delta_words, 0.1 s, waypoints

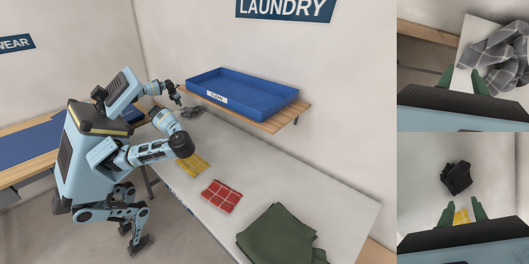R -194 710 983, 31 88 36, 71 -47 53, 39. L -217 799 1511, 25 95 17, 65 -4 -76, 41. Base. Camera 860, -3 59 80, 100 6 0

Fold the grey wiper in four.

R left 1 away 1 L left 6 down 5 away 9 tipnear 5 cw 1 tipright 7 open 5 B499499500
